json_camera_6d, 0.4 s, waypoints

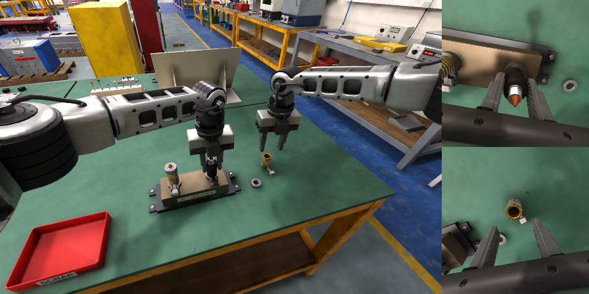R 158 -2 593, 0 76 65, 99 -8 10, 49. L -26 54 537, 0 76 65, 97 -15 17, 33. Base. Camera 1287, 0 -76 -65
{"right": {"position": [0.158, -0.002, 0.593], "rotation": [-0.129, -0.647, 0.751, 0.992, -0.081, 0.100], "gripper": 0.049}, "left": {"position": [-0.026, 0.054, 0.537], "rotation": [-0.223, -0.638, 0.737, 0.975, -0.147, 0.168], "gripper": 0.033}, "base": [0.000, 0.000, 0.000]}

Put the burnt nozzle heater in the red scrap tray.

{"right": {"position": [0.158, -0.002, 0.593], "rotation": [-0.129, -0.648, 0.751, 0.992, -0.082, 0.101], "gripper": 0.049}, "left": {"position": [-0.026, 0.049, 0.533], "rotation": [-0.223, -0.638, 0.737, 0.975, -0.147, 0.168], "gripper": 0.000}, "base": [0.000, 0.000, 0.000]}
